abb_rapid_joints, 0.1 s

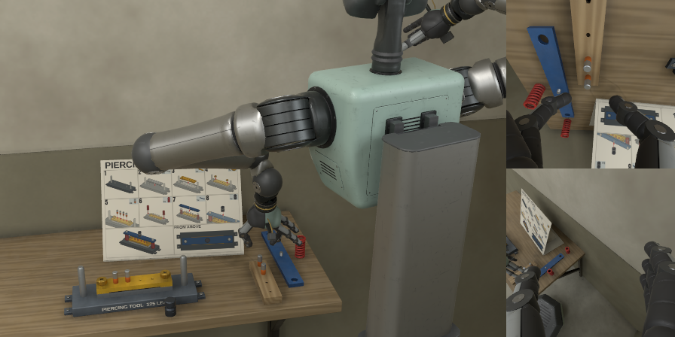R joints 56 131 -24 138 -34 31 -157, 412 -349 630, 71 34 -62, 51 -85 13, 126, tips 0 -75 145, 23 74 147, 0 74 147, -23 74 147. L joints 65 40 -101 127 -68 -49 60, 383 113 129, 32 -11 -94, 32 95 0, 47, tips 0 33 145, 23 -102 129, 0 -32 147, -23 -102 129. Torso joints 905. Base. Camera -1102 933 1106, 81 -43 -41, -47 -88 1
T_ROB_R: MoveAbsJ [55.8,131.5,-24.4,138.0,-34.1,30.6,-157.3], vmax, fine, tool0;
T_ROB_R: g_MoveTo 126.1;
T_ROB_R: Set_thumb [0.0,-75.3,145.1];
T_ROB_R: Set_index [23.0,73.6,146.7];
T_ROB_R: Set_middle [0.0,73.6,146.7];
T_ROB_R: Set_ring [-23.0,73.6,146.7];
T_ROB_L: MoveAbsJ [65.1,39.7,-101.0,127.1,-68.1,-49.3,60.2], vmax, fine, tool0;
T_ROB_L: g_MoveTo 47.4;
T_ROB_L: Set_thumb [0.0,33.0,144.6];
T_ROB_L: Set_index [23.0,-102.3,129.2];
T_ROB_L: Set_middle [0.0,-32.1,146.5];
T_ROB_L: Set_ring [-23.0,-102.2,129.0];
Set_torso [904.7];
Set_base [0.0,0.0,0.0];

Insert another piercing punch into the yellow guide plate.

T_ROB_R: MoveAbsJ [55.8,131.5,-24.3,138.1,-34.1,30.6,-157.2], vmax, fine, tool0;
T_ROB_L: MoveAbsJ [61.7,39.6,-102.4,124.1,-60.4,-52.5,50.3], vmax, fine, tool0;
T_ROB_L: g_MoveTo 47.8;
T_ROB_L: Set_thumb [0.0,33.3,144.6];
T_ROB_L: Set_index [23.0,-101.9,129.4];
T_ROB_L: Set_middle [0.0,-31.6,146.3];
T_ROB_L: Set_ring [-23.0,-102.2,128.9];
